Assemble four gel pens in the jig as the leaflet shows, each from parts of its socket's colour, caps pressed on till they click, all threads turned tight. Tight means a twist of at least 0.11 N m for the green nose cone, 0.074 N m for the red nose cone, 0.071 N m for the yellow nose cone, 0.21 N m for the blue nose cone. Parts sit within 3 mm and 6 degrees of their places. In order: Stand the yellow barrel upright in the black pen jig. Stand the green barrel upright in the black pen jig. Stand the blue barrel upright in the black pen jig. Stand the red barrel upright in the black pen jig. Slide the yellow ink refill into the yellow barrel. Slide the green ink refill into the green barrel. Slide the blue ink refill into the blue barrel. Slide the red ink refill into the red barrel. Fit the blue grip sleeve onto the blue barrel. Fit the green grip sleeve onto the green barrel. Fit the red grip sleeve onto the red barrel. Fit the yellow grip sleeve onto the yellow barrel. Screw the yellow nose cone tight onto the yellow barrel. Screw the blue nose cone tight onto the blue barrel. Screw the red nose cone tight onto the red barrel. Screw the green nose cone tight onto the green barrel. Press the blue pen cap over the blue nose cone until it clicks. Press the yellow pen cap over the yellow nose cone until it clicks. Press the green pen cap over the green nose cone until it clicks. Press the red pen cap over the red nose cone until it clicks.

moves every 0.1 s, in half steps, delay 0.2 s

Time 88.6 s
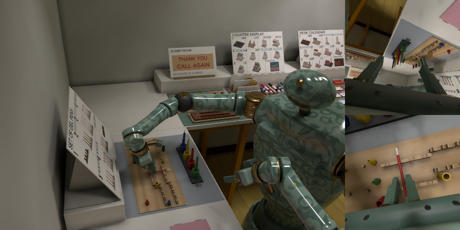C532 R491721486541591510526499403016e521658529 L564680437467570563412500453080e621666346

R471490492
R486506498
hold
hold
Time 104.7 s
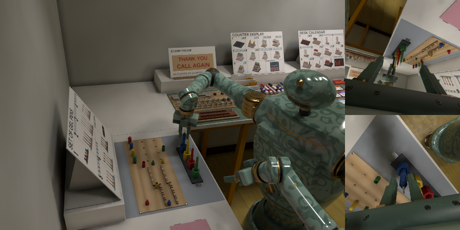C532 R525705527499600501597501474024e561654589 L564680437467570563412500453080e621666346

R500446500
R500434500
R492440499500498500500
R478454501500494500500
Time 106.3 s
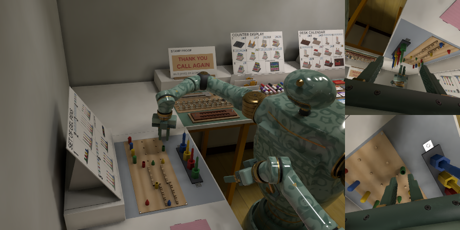C532 R501712528500600501600500491024e549656581 L564680437467570563412500453080e621666346

hold
hold
R500516500
R502534500498500500500
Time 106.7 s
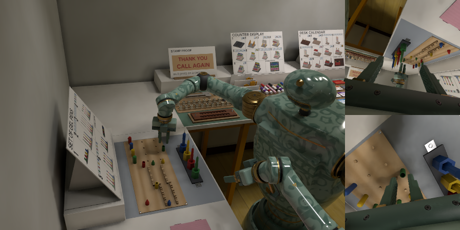C532 R501714528499600501600501491024e549656581 L564680437467570563412500453080e621666346

R502542500
R500538500
R500528500
R502516500
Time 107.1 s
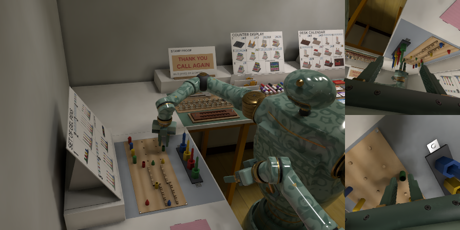C532 R501720527500600500600500491024e549657581 L564680437467570563412500453080e621666346

R502506500
hold
hold
R500498500500500500487
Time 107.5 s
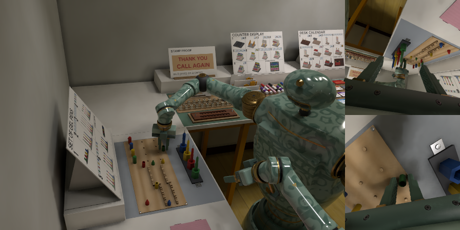C532 R501725527500600500600500491024e548658581 L564680437467570563412500453080e621666346

hold
hold
hold
hold
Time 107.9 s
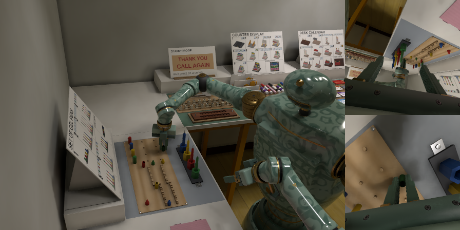C532 R501725527500600500600500491014e548658581 L564680437467570563412500453080e621666346

R502500500500500500496
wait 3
R500484500
R500464500
R502444498
R507432493500496500500
R517430480500488500500
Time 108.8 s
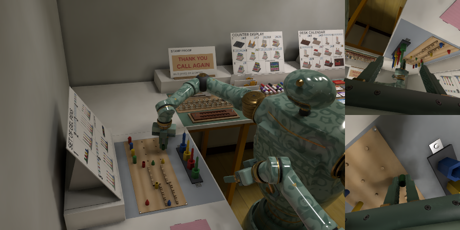C532 R501721527500600500600500491014e549658581 L564680437467570563412500453080e621666346

R530434464500480500500
R545442444500468500500e482486487
R557446428500460500500
R565448421500456500500
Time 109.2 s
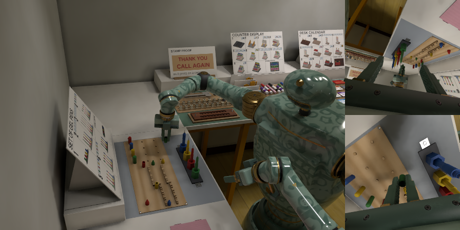C532 R504707523499600500600501499014e548656581 L564680437467570563412500453080e621666346

R567452417500454498500
R567452417500452498500
R567452417500452498500
R569452415500454498500
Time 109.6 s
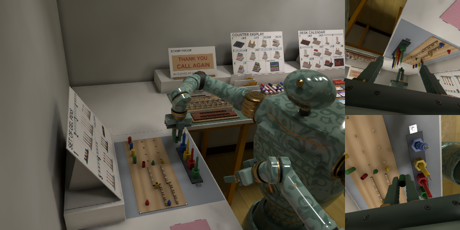C532 R517697508499600500596501529014e542653575 L564680437467570563412500453080e621666346

R567454417500456498500
R557470428500460498500
R545490442498468500500
R529514468498480500500
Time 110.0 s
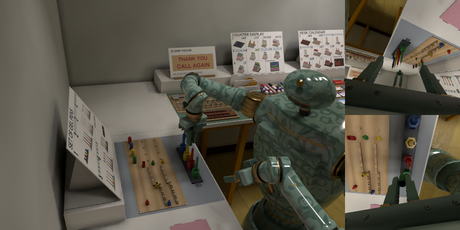C532 R530687491499600501581501559014e531649561 L564680437467570563412500453080e621666346

R512530488e496508489
R502524498
hold
hold
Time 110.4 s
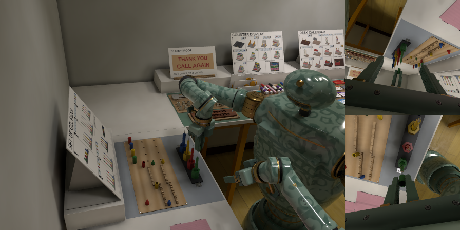C532 R537688483499600500571501571014e527649553 L564680437467570563412500453080e621666346

hold
R500506500500500498500
R498514500
R498524500
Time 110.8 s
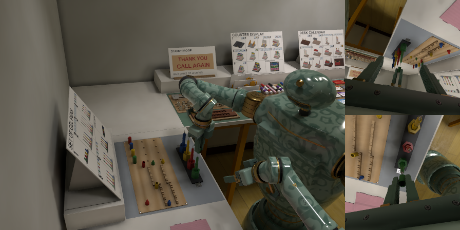C532 R537690483499600500571501571014e527649553 L564680437467570563412500453080e621666346

R500530502
R502528502
R502522500
R502514500
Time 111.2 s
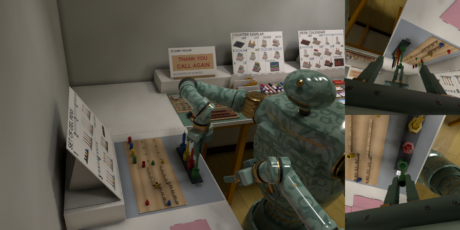C532 R536695483500600500571500571014e527651553 L564680437467570563412500453080e621666346

R502508500
hold
R500500500
hold
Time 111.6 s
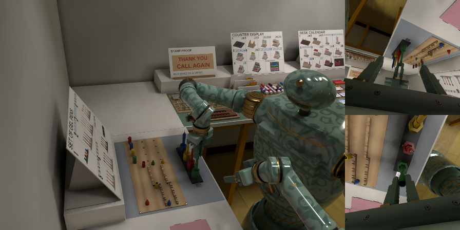C532 R536698483500600500571500571014e527653554 L564680437467570563412500453080e621666346

hold
R502508500
R502518500
R502528500
R500532500
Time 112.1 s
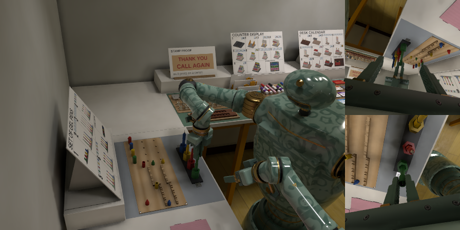C532 R536699483500600500571500571014e527654554 L564680437467570563412500453080e621666346

R500526502
R502514502
R502504500
hold
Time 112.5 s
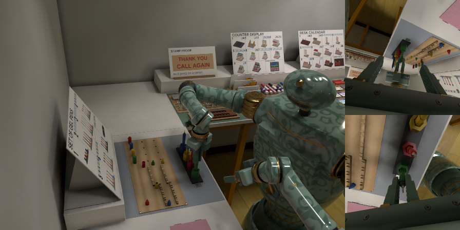C532 R536705483500600500571500571014e528657554 L564680437467570563412500453080e621666346

hold
R500502500500500500510
hold
hold
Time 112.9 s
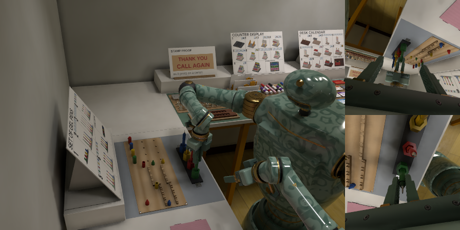C532 R536705483500600500571500571014e528657554 L564680437467570563412500453080e621666346

hold
R502496500
R502482500
R502466500
R500446500
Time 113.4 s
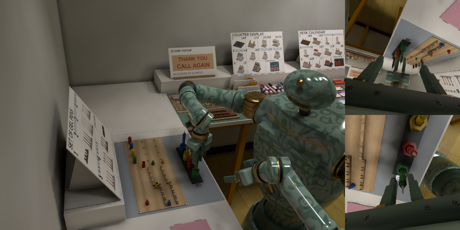C532 R536705483500600500571500571024e528657554 L564680437467570563412500453080e621666346

R498434502
R487438504500502500500
R473454508
R452480513500504500500
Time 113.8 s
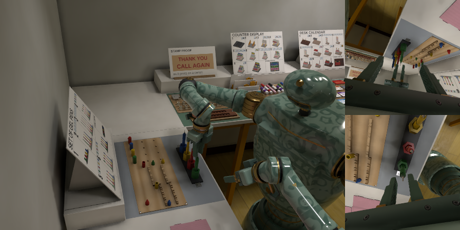C532 R536694483499600500571500571024e527652554 L564680437467570563412500453080e621666346

R433504518500506500500
R416524522500508500500
R405538526502508500500
R399544527502510502500
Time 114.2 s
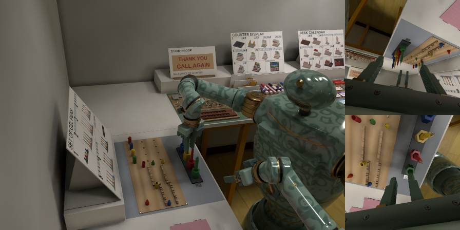C532 R524691486500600500573500568024e529650556 L564680437467570563412500453080e621666346

R397546527500510502500
R397546527500510502500
R397546527500508502500
R397546527500508502500
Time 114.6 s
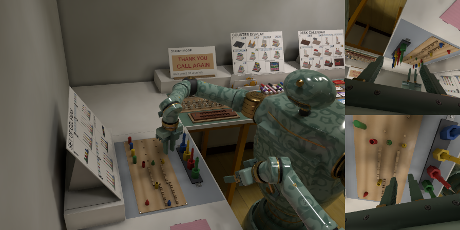C532 R503700491501600500578499563024e529653558 L564680437467570563412500453080e621666346

R403548526500508502500
R426548519501508504500
R454546513
R479528507
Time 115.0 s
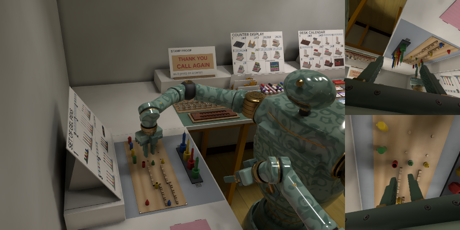C532 R483709496501600500581499558024e527656554 L564680437467570563412500453080e621666346

R494512501
R500500498
hold
R500502500
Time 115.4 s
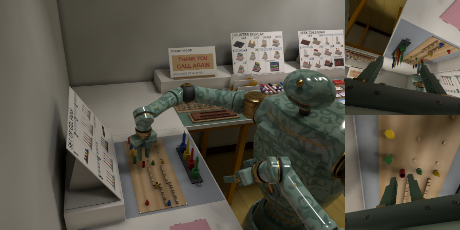C532 R478715498500600500582500557024e526659552 L564680437467570563412500453080e621666346

R500516500498502500500
R502532498
R502540498
R500536500
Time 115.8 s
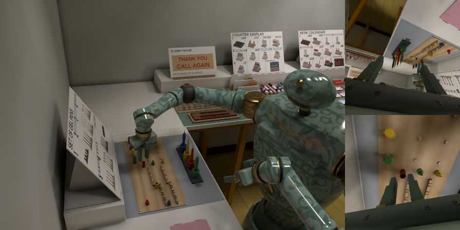C532 R478717497500600500582500557024e526659552 L564680437467570563412500453080e621666346

R502526502
R502516502
hold
hold
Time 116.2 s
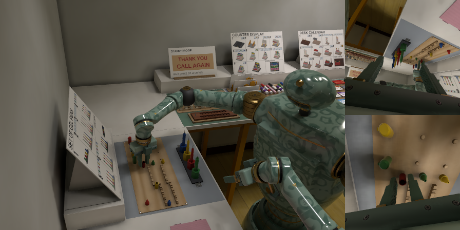C532 R479724497500600500582500557024e527663551 L564680437467570563412500453080e621666346

hold
R502500500500500500486
hold
hold
R500498500
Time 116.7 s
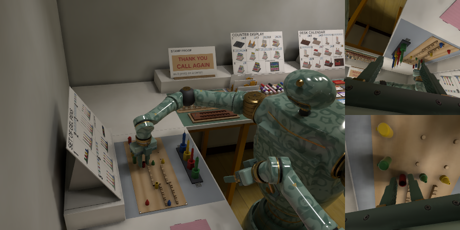C532 R478724497500600500582500557016e527663551 L564680437467570563412500453080e621666346

hold
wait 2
R502486500
R502470500
R510450501500498500500
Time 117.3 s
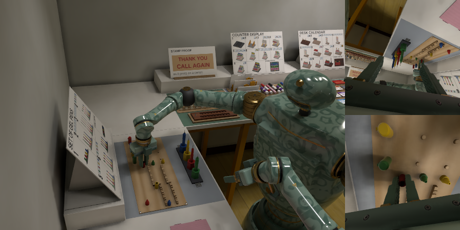C532 R478724497500600500582500557014e527663551 L564680437467570563412500453080e621666346

R522440501500494500500
R547436499500486500500
R569440498500480500500
R585444501500476498500e520470539
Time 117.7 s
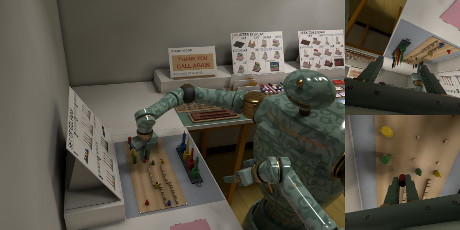C532 R480715497499600500581501558014e527659553 L564680437467570563412500453080e621666346

R591444502500476498500
R593444500500476498500
R595444500500474498500
R595444500500474498500
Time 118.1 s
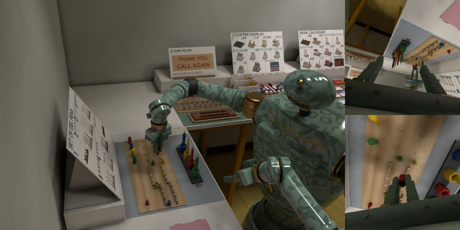C532 R496703497499600499571501570014e531654561 L564680437467570563412500453080e621666346

R593444500502474498500
R593444498503474496500
R591448500501474496500
R577470499500478498500
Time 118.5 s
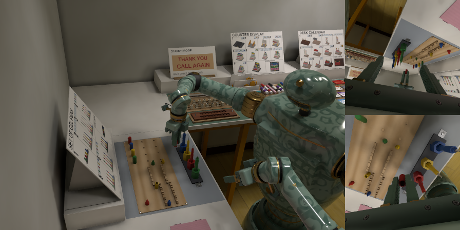C532 R516692497498600500557501582014e535650566 L564680437467570563412500453080e621666346

R557494500500484498500
R531516499
R512526500
R502520500
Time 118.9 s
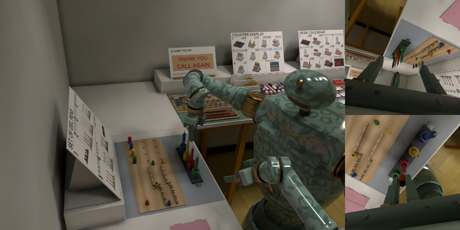C532 R531686498499600500544500590014e536647568 L564680437467570563412500453080e621666346

hold
hold
hold
R500504500
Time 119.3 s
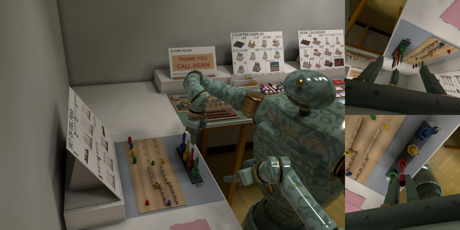C532 R533689497500600500543500590014e536649568 L564680437467570563412500453080e621666346

R500510500
R502518500
R502524500
R502526500
R500522500498500502500
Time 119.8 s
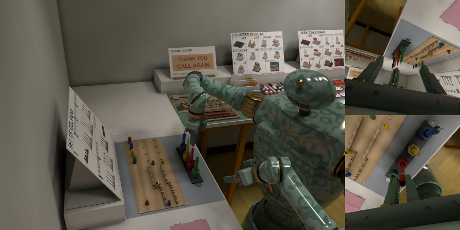C532 R533692497500600500543500590014e536650568 L564680437467570563412500453080e621666346

R500518500
R502512500
R502508500
hold
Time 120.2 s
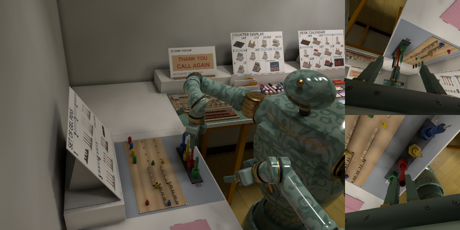C532 R533696497499600499543501590014e537652569 L564680437467570563412500453080e621666346

R500502500
hold
hold
hold
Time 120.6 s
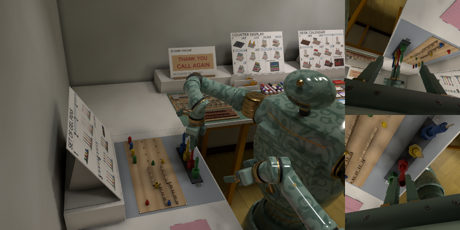C532 R533698497499600499543501590014e537652569 L564680437467570563412500453080e621666346

R502508502
R502518502
R502528500
R500532500
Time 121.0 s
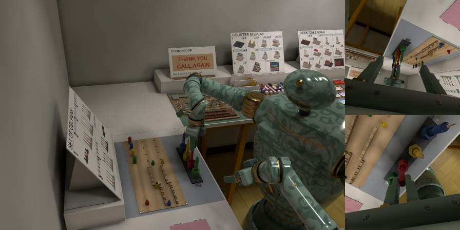C532 R533699497499600499543501590014e537653569 L564680437467570563412500453080e621666346

R500526500
R500514500
R500504500500500500500
hold
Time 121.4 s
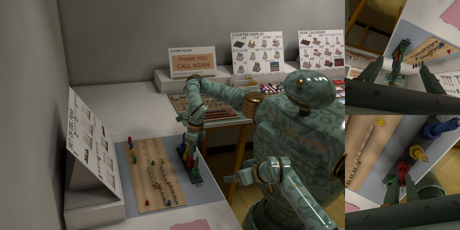C532 R533705497499600499543501590014e537655570 L564680437467570563412500453080e621666346

hold
R502502500500500500510
hold
hold
R500498500
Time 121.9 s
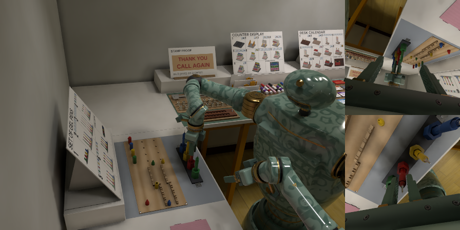C532 R533705497500600499543501590024e537655570 L564680437467570563412500453080e621666346

R500490500
R500478500
R502462500
R502444500e498476498
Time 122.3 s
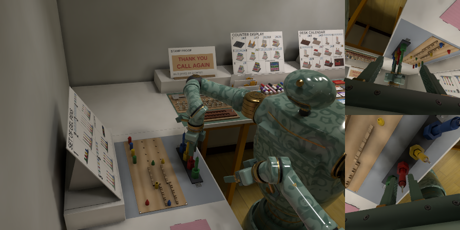C532 R533705497499600499543501590024e537655570 L564680437467570563412500453080e621666346

R496438497500498500500e495470491
R491444493500494500500
R480462483500488500500
R466484471500482500500
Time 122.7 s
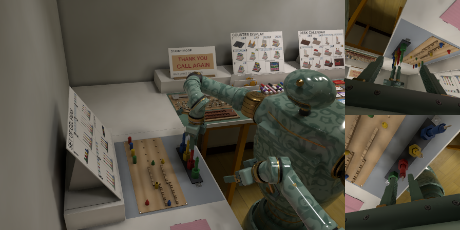C532 R532695497499600499543501590024e537650569 L564680437467570563412500453080e621666346

R451506460502476500500
R439526450502470500500
R432540443500464500500
R428546441500462502500
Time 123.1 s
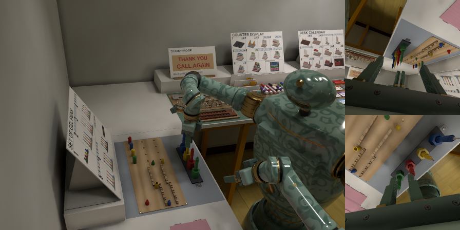C532 R526690491500600500531500595024e532648562 L564680437467570563412500453080e621666346

R428548441500462502500
R426548440498462502500
R426548440498462502500
R426548440499462504500
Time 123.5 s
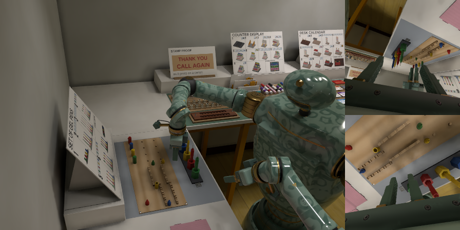C532 R511699479500600501505499600024e526650549 L564680437467570563412500453080e621666346

R439548448499468504500
R461548466498478502500
R480538485498488502500
R492520497
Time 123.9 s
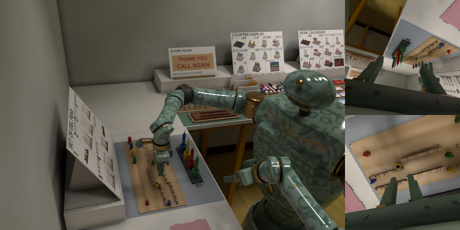C532 R496709467500600501479499598024e521653535 L564680437467570563412500453080e621666346

R498504500
hold
hold
R502516500
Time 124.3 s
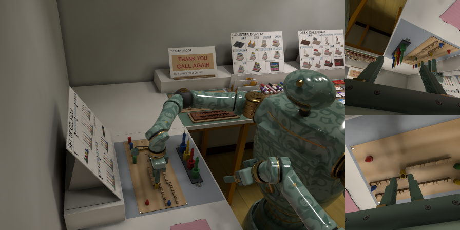C532 R493714465500600500474500597024e521656532 L564680437467570563412500453080e621666346

R502532500500502502500
R502536502
R500528502
R500518500
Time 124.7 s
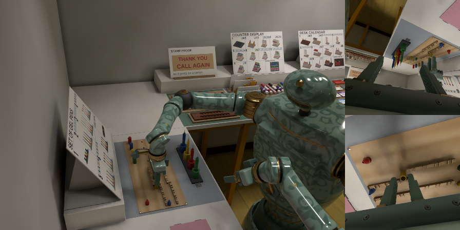C532 R493719465499600500475500597024e521658532 L564680437467570563412500453080e621666346

R500510500
R502506500
hold
hold
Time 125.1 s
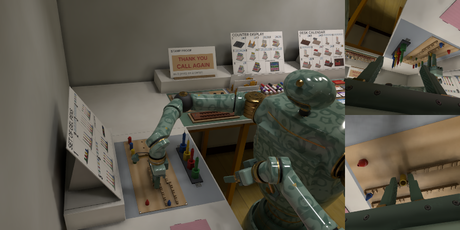C532 R493722465499600500475500597024e521660532 L564680437467570563412500453080e621666346

R500498500500500500487
hold
hold
hold
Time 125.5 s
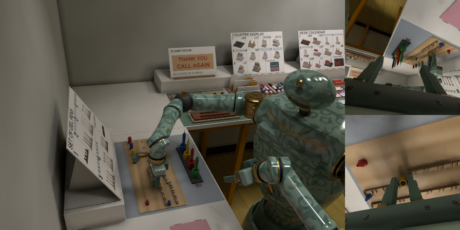C532 R493723465499600500475500597014e521660532 L564680437467570563412500453080e621666346

hold
R502498500500500500496
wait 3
R500484502
R502468502
R507450509
R515438519500502500500
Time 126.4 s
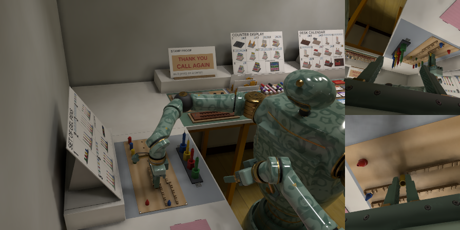C532 R493722465499600500475500597014e521660532 L564680437467570563412500453080e621666346

R533436539500504498500
R547440562500506498500
R556444573500508498500
R557446577502508498500
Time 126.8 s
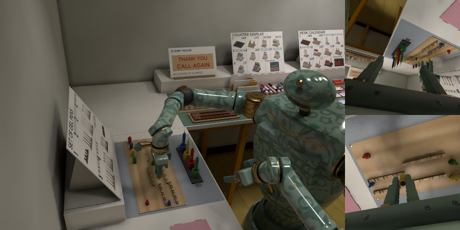C532 R497710469499600500476500597014e522654538 L564680437467570563412500453080e621666346

R559446578502508498500
R559446578500508498500
R561446578500508498500
R559446578502508498500
